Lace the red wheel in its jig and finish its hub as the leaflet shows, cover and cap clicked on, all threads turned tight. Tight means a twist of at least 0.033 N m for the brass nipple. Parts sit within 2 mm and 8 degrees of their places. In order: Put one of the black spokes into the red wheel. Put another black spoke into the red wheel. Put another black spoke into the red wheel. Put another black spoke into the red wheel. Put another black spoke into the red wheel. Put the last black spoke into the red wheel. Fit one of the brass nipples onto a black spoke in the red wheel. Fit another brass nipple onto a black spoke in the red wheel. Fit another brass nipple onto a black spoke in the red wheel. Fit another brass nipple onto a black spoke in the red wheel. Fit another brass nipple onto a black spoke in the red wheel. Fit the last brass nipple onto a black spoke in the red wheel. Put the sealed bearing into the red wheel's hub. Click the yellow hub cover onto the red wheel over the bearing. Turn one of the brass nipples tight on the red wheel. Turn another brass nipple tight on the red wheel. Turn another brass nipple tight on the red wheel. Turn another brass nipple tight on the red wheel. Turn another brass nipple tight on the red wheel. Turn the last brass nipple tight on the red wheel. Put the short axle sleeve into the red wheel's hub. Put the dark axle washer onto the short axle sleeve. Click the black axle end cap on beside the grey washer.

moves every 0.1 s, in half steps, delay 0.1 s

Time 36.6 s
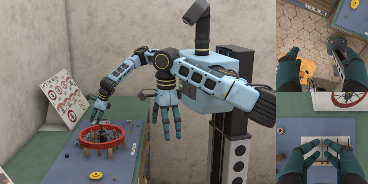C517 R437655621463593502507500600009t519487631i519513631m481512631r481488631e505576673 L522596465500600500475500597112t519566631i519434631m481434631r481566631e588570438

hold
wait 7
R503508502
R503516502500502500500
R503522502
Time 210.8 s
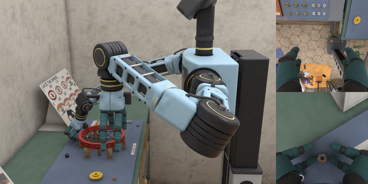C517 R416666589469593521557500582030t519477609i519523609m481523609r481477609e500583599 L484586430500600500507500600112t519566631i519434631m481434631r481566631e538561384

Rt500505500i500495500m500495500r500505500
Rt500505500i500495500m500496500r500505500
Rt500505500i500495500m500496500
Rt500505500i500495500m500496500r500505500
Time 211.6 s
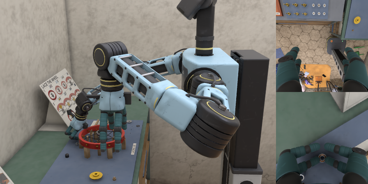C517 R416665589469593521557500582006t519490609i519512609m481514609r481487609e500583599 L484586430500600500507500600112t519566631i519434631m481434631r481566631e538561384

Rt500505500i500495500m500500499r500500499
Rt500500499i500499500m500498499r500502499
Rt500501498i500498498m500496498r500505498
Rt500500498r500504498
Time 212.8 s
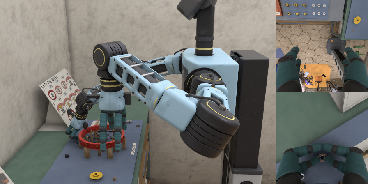C517 R416663589469593521557500582000t519494609i519507608m481514609r481487610e500581600 L484586430500600500507500600112t519566631i519434631m481434631r481566631e538561384

R524402484e511442540
R547392470
R577398451
R598412436
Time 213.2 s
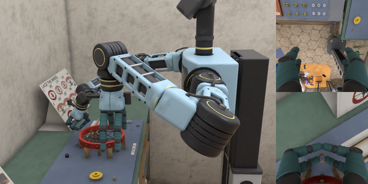C517 R419649586468592521557500582000t519494609i519507608m481514609r481487610e502573606 L484586430500600500507500600112t519566631i519434631m481434631r481566631e538560384

R614424427499500497500
R616434424
R611442428
R597454435
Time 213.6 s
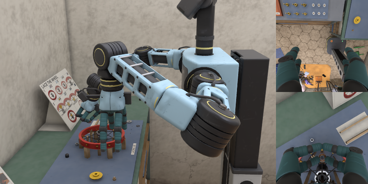C517 R439634573468592521556501583000t519494609i519507608m481514609r481487610e508565616 L484586430500600500507500600112t519566631i519434631m481434631r481566631e538560384

R570480456
R541506476
R518522490e493504496
R507526497e494504494
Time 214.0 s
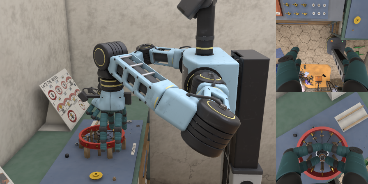C517 R449630566468592521557500582000t519494609i519507608m481514609r481487610e509564616 L484586430500600500507500600112t519566631i519434631m481434631r481566631e538560384

hold
R503508502
hold
hold
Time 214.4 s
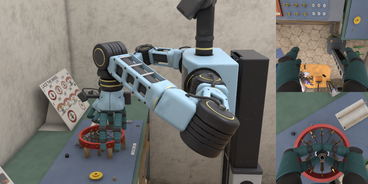C517 R450634565469593521557500582000t519494609i519507608m481514609r481487610e508564616 L484586430500600500507500600112t519566631i519434631m481434631r481566631e538561384

hold
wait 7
R503498499501500503500
R502498497501500506500
hold
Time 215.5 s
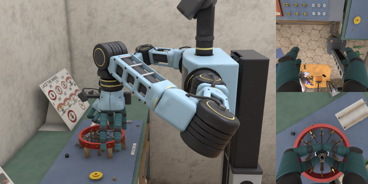C517 R450634565469593521557500582000t519494609i519507608m481514609r481487610e508564616 L484586430500600500507500600112t519566631i519434631m481434631r481566631e538561384

R504502498
R503504499
R502506501
R502508501
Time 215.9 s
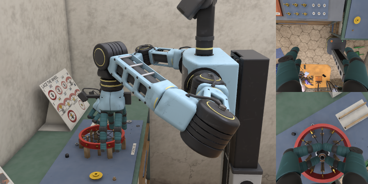C517 R450634565467592522557501582000t519494609i519507608m481514609r481487610e508565615 L484586430500600500507500600112t519566631i519434631m481434631r481566631e538561384

R502510501
R502514501
R502518501
R502520501
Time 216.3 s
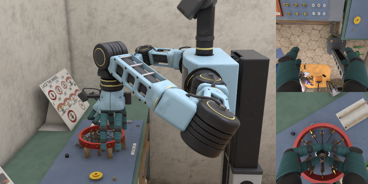C517 R450636565467592522557501582000t519494609i519507608m481514609r481487610e508565615 L484586430500600500507500600112t519566631i519434631m481434631r481566631e538561384

R502522501
R502522501
R502522501
R502522501
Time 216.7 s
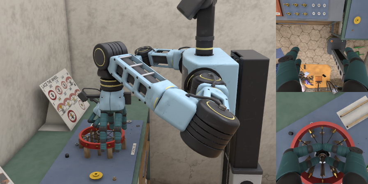C517 R450640565467592522557501582000t519494609i519507608m481514610r481487610e507567615 L484586430500600500507500600112t519566631i519434631m481434631r481566631e538561384

R502520501
R502516501
R502510501t500500499i500499499
Rt500496500i500503500m500499499r500501499
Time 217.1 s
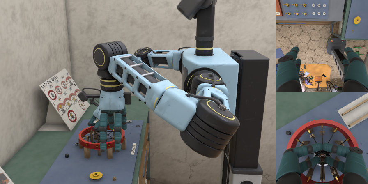C517 R450643565467592522557501582000t519494609i519507608m481514610r481487610e507569614 L484586430500600500507500600112t519566631i519434631m481434631r481566631e538561384

Rt500489500i500510500m500504499r500494499
Rt500485501i500514501m500508500r500490500
Ri500513501m500508500
Rt500493500r500494500
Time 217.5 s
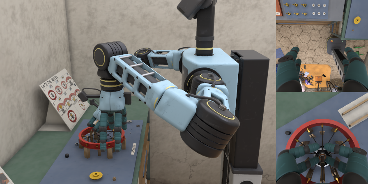C517 R450644565467592522557501582014t519485609i519515609m481517609r481484609e507569614 L484586430500600500507500600112t519566631i519434631m481434631r481566631e538561384

Ri500504500
hold
hold
R502494501
R503488502
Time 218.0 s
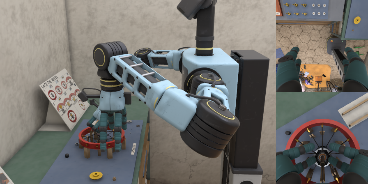C517 R450644565467592522557501582029t519478609i519523609m481522609r481478609e507569614 L484586430500600500507500600112t519566631i519434631m481434631r481566631e538561384

R503482502
R502480501
R502484501
hold
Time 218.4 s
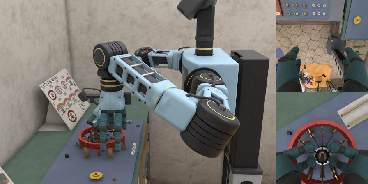C517 R450641565467592522557501582029t519478609i519523609m481522609r481478609e507568615 L484586430500600500507500600112t519566631i519434631m481434631r481566631e538561384

hold
R502498501
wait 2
R503474499
R504450498
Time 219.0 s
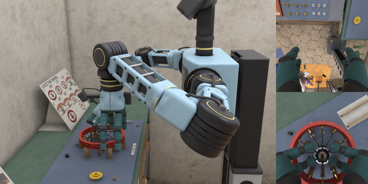C517 R450640565467592522557501582029t519478609i519523609m481522609r481478609e508568615 L484586430500600500507500600112t519566631i519434631m481434631r481566631e538561384

R504436482500496500500
R504438460499490497500t500497500i500503500m500503500r500497500
R504458418499480494500e465478455
R504476380495470492500
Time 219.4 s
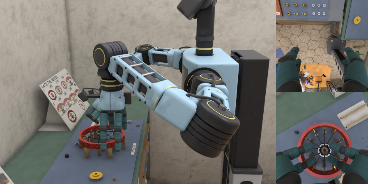C517 R450631561467592520554501584032t519476609i519524609m481524609r481477609e507564614 L484586430500600500507500600112t519566631i519434631m481434631r481566631e538561384

R504492354496464491500
R505496343496462491500
R508498343496462491500
R507500344496462491500
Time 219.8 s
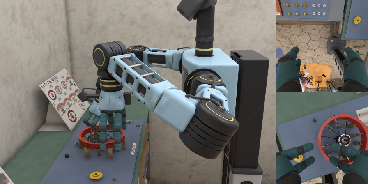C517 R450629536469594513535499593034t519475609i519525609m481525609r481475609e498563601 L484586430500600500507500600112t519566631i519434631m481434631r481566631e538561384

R508508347496462491500
R507520356495464492500
R506548384496470495500
R504576418496478495500
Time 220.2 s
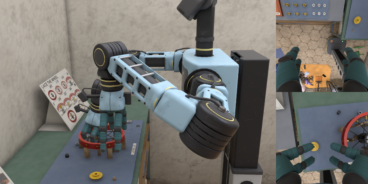C517 R451631510473596505515499599034t519475609i519525609m481525609r481475609e491565581 L484586430500600500507500600112t519566631i519434631m481434631r481566631e538561384

R502598454
R502604482
R504592498
R502574504
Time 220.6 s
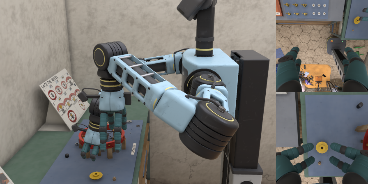C517 R451647501475597503507499600034t519475609i519525609m481525609r481475609e491573570 L484586430500600500507500600112t519566631i519434631m481434631r481566631e538561384

R502558504
R501544503
R503528502
hold
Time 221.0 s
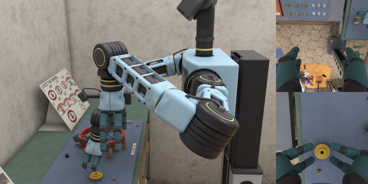C517 R451657501475597502507500600034t519475609i519525609m481525609r481475609e492579568 L484586430500600500507500600112t519566631i519434631m481434631r481566631e538561384

hold
hold
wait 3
R501500506
hold
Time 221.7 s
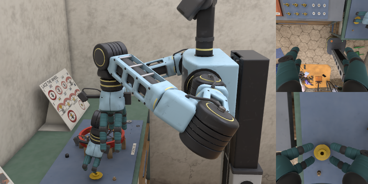C517 R451658501474597502507500600034t519475609i519525609m481525609r481475609e492580568 L484586430500600500507500600112t519566631i519434631m481434631r481566631e538561384

hold
R502498501
R502498501
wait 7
R502508501
R500518500
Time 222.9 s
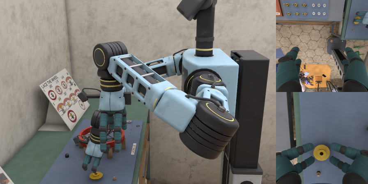C517 R451658501474597502507500600034t519475609i519525609m481525609r481475609e492580568 L484586430500600500507500600112t519566631i519434631m481434631r481566631e538561384

R500522500
R500522500
R502518501
R503514502
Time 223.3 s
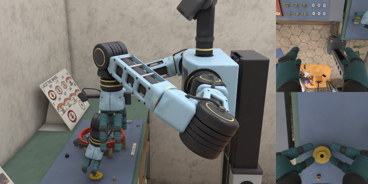C517 R451661501474597502508500600034t519475609i519525609m481525609r481475609e492582567 L484586430500600500507500600112t519566631i519434631m481434631r481566631e538561384

hold
R502502501
R502500501
Rt500505500i500495500m500495500r500505500
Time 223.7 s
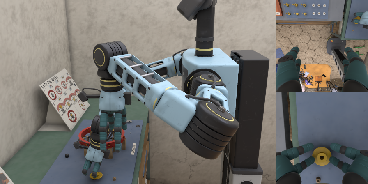C517 R451663501474597502507500600034t519475609i519525609m481525609r481475609e493583567 L484586430500600500507500600112t519566631i519434631m481434631r481566631e538561384

hold
Rt500505500r500505500
Rt500505500i500495500m500495500r500505500
Rt500505500i500495500m500495500r500505500
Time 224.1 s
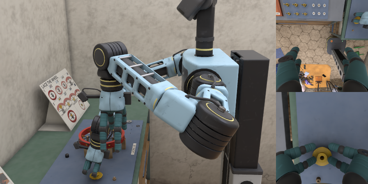C517 R451663501474597502507500600025t519480609i519521609m481521609r481480609e493583566 L484586430500600500507500600112t519566631i519434631m481434631r481566631e538561384

Rt500505500i500495500m500495500r500505500
Rt500505500i500495500m500495500r500505500
Rt500505500i500495500m500495500r500505500
Rt500505500i500495500m500495500r500505500
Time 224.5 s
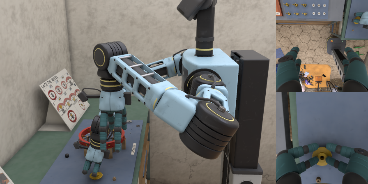C517 R451663501474597502507500600011t519487609i519514609m481516610r481485610e493583566 L484586430500600500507500600112t519566631i519434631m481434631r481566631e538561384

Rt500505500i500495500m500500499r500500499
Rt500505500i500495500
Rt500505500i500495500
Rt500504500i500495500
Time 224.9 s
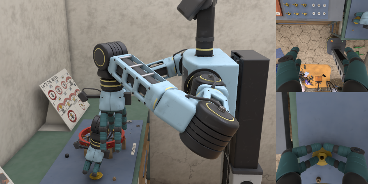C517 R451663501474597502507500600001t519493609i519509609m481516609r481484609e493583566 L484586430500600500507500600112t519566631i519434631m481434631r481566631e538561384

Rt500500499i500499499m500499499r500501499
Rt500501498i500498497m500496498r500504498
Rt500500499i500499498m500497499r500503499
Rt500501499i500498498m500496498r500504498
Ri500499499m500497499r500503499
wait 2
R502488501
R502476501
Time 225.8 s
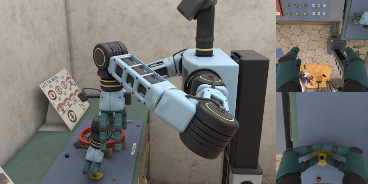C517 R451663501474597502507500600000t519494608i519508608m481516609r481485609e493583567 L484586430500600500507500600112t519566631i519434631m481434631r481566631e538561384

R502466501
R503458502m500497498r500503498
R502438504
R503414511
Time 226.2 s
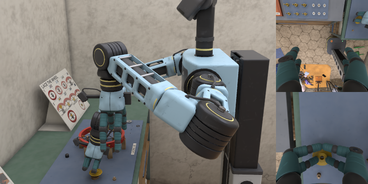C517 R451659501474597502507500600000t519494608i519508608m481516609r481485609e492580568 L484586430500600500507500600112t519566631i519434631m481434631r481566631e538561384

R501402543
R500404580
R498422617
R498442640
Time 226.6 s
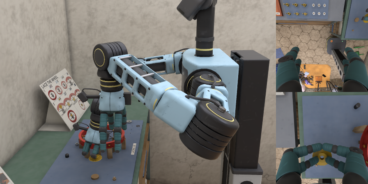C517 R451642509474596501507501600000t519494608i519508608m481515609r481485609e492570581 L484586429500600500507500600112t519566631i519434631m481434631r481566631e538561384

R498456654e537464629
R499462657e549464627
R499466657e562474621
R498468654e568482610
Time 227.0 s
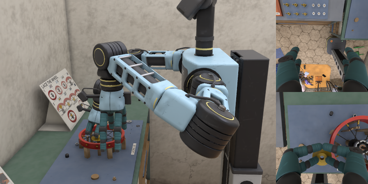C517 R450634531473596501507501600000t519494608i519508608m481515609r481485609e497566599 L484586430500600500507500600112t519566631i519434631m481434631r481566631e538561384

R499472645e569488594
R499478631e566492579
R500496592e545498549
R501514552
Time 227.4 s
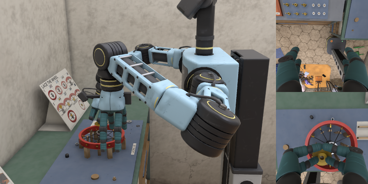C517 R450630556474596501507501600000t519494608i519508608m481516609r481485609e509563616 L484586430500600500507500600112t519566631i519434631m481434631r481566631e538560384

R501524522
R500526507
R503518502
hold
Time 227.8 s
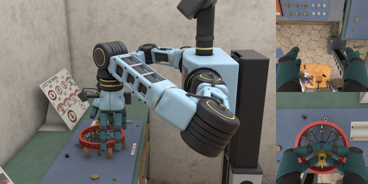C517 R449633563474597502507500600000t519494608i519508608m481516609r481485609e512564619 L484586430500600500507500600112t519566631i519434631m481434631r481566631e538560384

hold
R502500501
hold
hold
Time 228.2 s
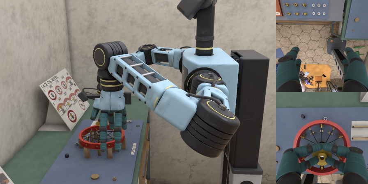C517 R450634563474597502507500600000t519494608i519508608m481516609r481485609e512564619 L484586430500600500507500600112t519566631i519434631m481434631r481566631e538560384

R502498501
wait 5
R501500498
R501502498
R501504498
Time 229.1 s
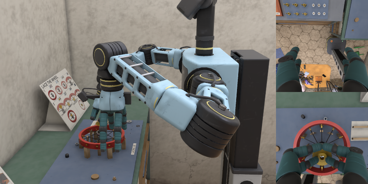C517 R449634563474597502507500600000t519494608i519508608m481516609r481485609e512564619 L484586430500600500507500600112t519566631i519434631m481434631r481566631e538560384

R502506501
R502506501
R502506501
R502508501
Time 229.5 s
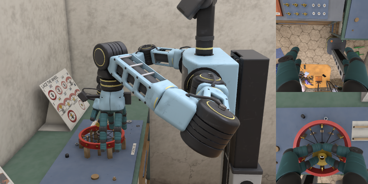C517 R449635562474597502507500600000t519494608i519508608m481516609r481485609e511565619 L484586430500600500507500600112t519566631i519434631m481434631r481566631e538560384

R502514501
R502520501
R503524502
R503524502
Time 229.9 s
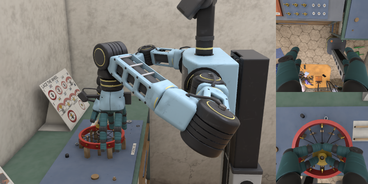C517 R449637562474597502507500600000t519494608i519508608m481516609r481485609e511566619 L484586430500600500507500600112t519566631i519434631m481434631r481566631e538560384

R502524501
R502522501
R502518501
R502512501
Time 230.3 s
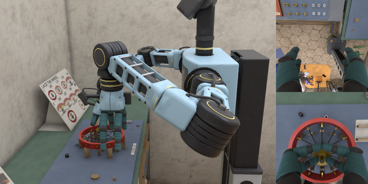C517 R449641562474597502507500600000t519494608i519508608m481516609r481485609e511568618 L484586430500600500507500600112t519566631i519434631m481434631r481566631e538560384

hold
hold
hold
hold
R502502501
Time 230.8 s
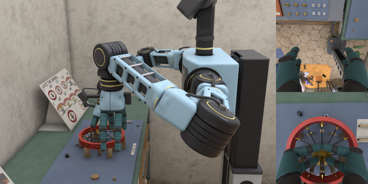C517 R449643562474597502507500600000t519494608i519508608m481516609r481485609e511568618 L484586430500600500507500600112t519566631i519434631m481434631r481566631e538560384

R502504501
R502506501
R502508501
R502510501
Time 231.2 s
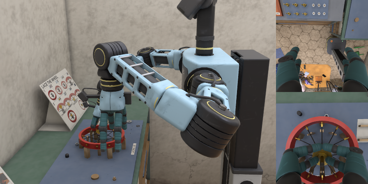C517 R449644562474597502507500600000t519494608i519508608m481516609r481485609e510569618 L484586430500600500507500600112t519566631i519434631m481434631r481566631e538560384

R503512502
R503514502
R503516502
R503518502
R503522502
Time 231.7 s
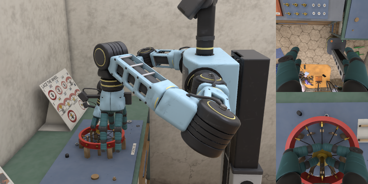C517 R449644562474597502507500600000t519494608i519508608m481516607r481485607e510569618 L485586430500600500507500600112t519566631i519434631m481434631r481566631e538560384

R503524502
R503524502500500500500
R499500502
R501500503
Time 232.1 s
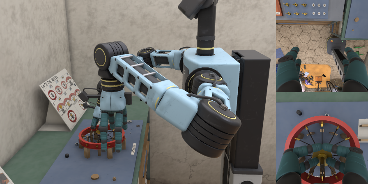C517 R449645562475597502507500600000t519494608i519508608m481516607r481485607e510569617 L485586430500600500507500600112t519566631i519434631m481434631r481566631e538560384

hold
hold
hold
hold
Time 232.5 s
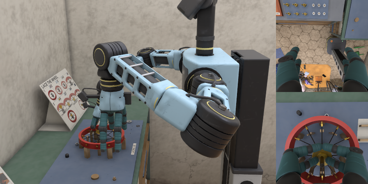C517 R449644562475597502507500600000t519494608i519508608m481516608r481484608e510569618 L484586430500600500507500600112t519566631i519434631m481434631r481566631e538561384

R504502500
R506500501
Rt500496501i500503500m500499500r500501500
Rt500488501i500511501m500505500r500495500
Rt500485501i500516501m500508501r500492501
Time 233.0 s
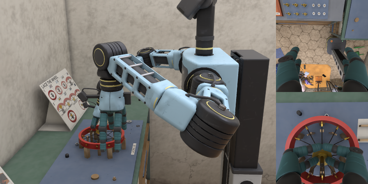C517 R449644562475597502507500600000t519493608i519508608m481516608r481484609e511569618 L484586430500600500507500600112t519566631i519434631m481434631r481566631e538560384

Rt500486501m500509501r500491501
Rt500491500i500509500
Rm500503500r500497500
hold
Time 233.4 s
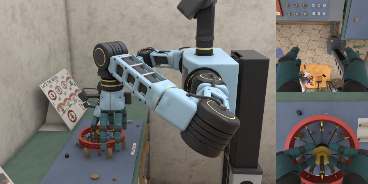C517 R450644562475597502507500600030t519477610i519523609m481523609r481477609e511569618 L484586430500600500507500600112t519566631i519434631m481434631r481566631e538560384

R502498501
R502492501
R502488501
R502482501
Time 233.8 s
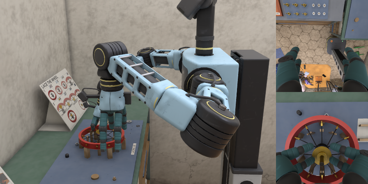C517 R449644562475597502507500600033t519475609i519524609m481525609r481476609e511569618 L484586430500600500507500600112t519566631i519434631m481434631r481566631e538560384

R502482501
R502484501
hold
hold
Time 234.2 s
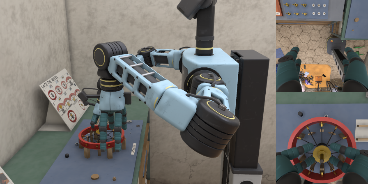C517 R449641563475597502507500600033t519475609i519524609m481525609r481476609e511568618 L484586430500600500507500600112t519566631i519434631m481434631r481566631e538560384

hold
hold
R503478499
R504456500
R502436501
